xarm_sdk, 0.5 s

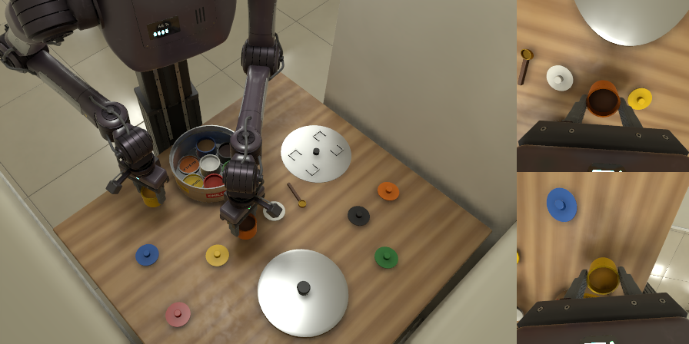R 203 -170 927, 0 0 -100, -85 -53 0, 55. L 386 0 922, 0 -1 -100, 40 -92 1, 55. Base. Camera 907 -237 2016, -48 26 -84, 47 88 0
right.set_servo_cartesian([202.5, -170.0, 927.0, 179.9, 0.2, -58.1])
right.set_gripper_position(426)
left.set_servo_cartesian([386.5, 0.3, 922.2, 179.7, 0.1, 23.5])
left.set_gripper_position(424)
base.move(0.0, 0.0, 0.0)

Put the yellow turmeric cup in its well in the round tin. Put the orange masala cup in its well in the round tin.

right.set_servo_cartesian([197.5, -114.8, 988.4, 179.9, 0.3, -66.5])
right.set_gripper_position(352)
left.set_servo_cartesian([355.0, 50.9, 973.7, 179.8, 0.1, 23.5])
left.set_gripper_position(352)
